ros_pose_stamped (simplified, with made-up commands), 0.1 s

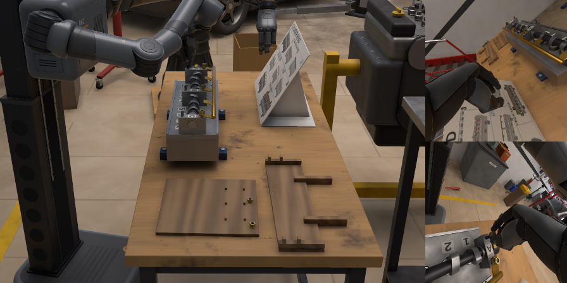R 371 252 210, 0 10 -99, -85 52 5, 2, tips 17 38 123, 25 63 125, 6 51 123, -13 42 58. L 620 340 235, 1 0 -100, -27 96 0, 20, tips 17 -29 123, 25 -65 125, 6 -65 124, -13 -40 67. Base. Camera 927 -1641 865, -22 87 -45, 97 24 0
right_pose: {position: {x: 0.3712, y: 0.2515, z: 0.2101}, orientation: {x: -0.486, y: 0.873, z: 0.045, w: 0.026}}
right_gripper: {position: 0.0022}
right_thumb: {thumb_x: 0.0168, thumb_y: 0.0381, thumb_z: 0.1232}
right_index: {index_x: 0.0249, index_y: 0.0626, index_z: 0.1250}
right_middle: {middle_x: 0.0056, middle_y: 0.0510, middle_z: 0.1230}
right_ring: {ring_x: -0.0135, ring_y: 0.0423, ring_z: 0.0579}
left_pose: {position: {x: 0.6203, y: 0.3402, z: 0.2351}, orientation: {x: -0.134, y: 0.991, z: 0.001, w: 0.004}}
left_gripper: {position: 0.0201}
left_thumb: {thumb_x: 0.0170, thumb_y: -0.0286, thumb_z: 0.1232}
left_index: {index_x: 0.0252, index_y: -0.0654, index_z: 0.1248}
left_middle: {middle_x: 0.0056, middle_y: -0.0650, middle_z: 0.1244}
left_ring: {ring_x: -0.0131, ring_y: -0.0402, ring_z: 0.0666}
base: {forward: 0.0000, left: 0.0000, turn_left: 0.000}

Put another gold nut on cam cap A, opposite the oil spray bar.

right_pose: {position: {x: 0.3704, y: 0.2527, z: 0.2079}, orientation: {x: -0.489, y: 0.871, z: 0.045, w: 0.026}}
right_gripper: {position: 0.0000}
right_thumb: {thumb_x: 0.0178, thumb_y: 0.0401, thumb_z: 0.1232}
right_index: {index_x: 0.0249, index_y: 0.0586, index_z: 0.1240}
right_middle: {middle_x: 0.0056, middle_y: 0.0520, middle_z: 0.1240}
right_ring: {ring_x: -0.0135, ring_y: 0.0416, ring_z: 0.0598}
left_pose: {position: {x: 0.6202, y: 0.3402, z: 0.2350}, orientation: {x: -0.134, y: 0.991, z: 0.001, w: 0.004}}
left_gripper: {position: 0.0204}
left_thumb: {thumb_x: 0.0171, thumb_y: -0.0288, thumb_z: 0.1233}
left_index: {index_x: 0.0251, index_y: -0.0647, index_z: 0.1242}
left_middle: {middle_x: 0.0056, middle_y: -0.0644, middle_z: 0.1240}
left_ring: {ring_x: -0.0133, ring_y: -0.0401, ring_z: 0.0660}
